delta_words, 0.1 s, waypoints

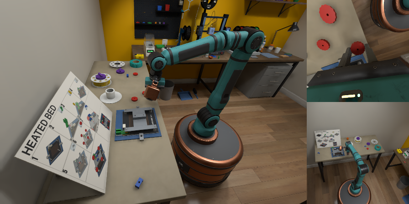R 33 507 720, 0 100 0, 100 0 -3, 41. Camera 563, 4 61 79, 100 -6 0

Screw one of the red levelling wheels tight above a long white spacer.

R right 9 up 11 near 43 ccw 30 close 10
